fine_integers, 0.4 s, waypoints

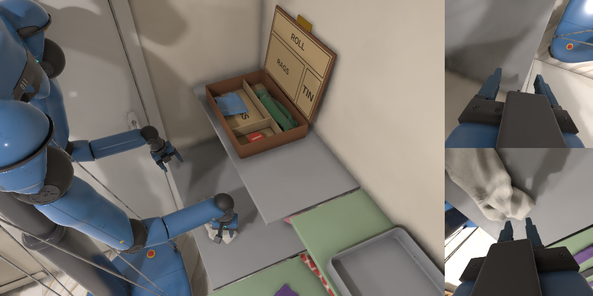R 453 -152 63, 0 0 -100, 90 -43 0, 30. L 344 222 122, 26 0 -97, -96 -9 -26, 71. Base. Camera 303 -669 1196, 20 63 -75, 93 -36 -5
45282,-15221,6335,-26590,-16691,-63,2966,34410,22246,12162,-21774,19929,-2801,7095,0,0,0

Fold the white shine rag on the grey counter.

45920,-16059,4527,-21735,-22604,-29,2850,34414,22248,12157,-21775,19930,-2800,7095,-7,-5,0
